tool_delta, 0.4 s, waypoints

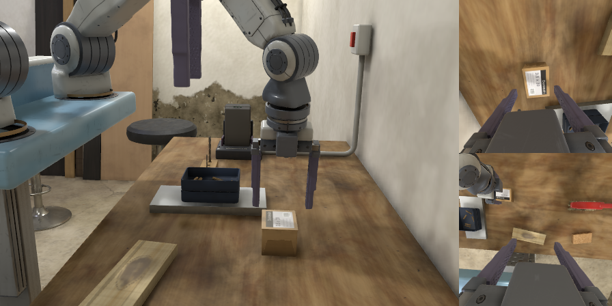R -50 52 553, 0 100 0, -8 0 -100, 80. L 93 282 717, 1 99 15, -100 -1 8, 78. Camera 367, 0 27 96, 100 -1 0

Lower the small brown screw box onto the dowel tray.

R500500500 L507503549500501500500
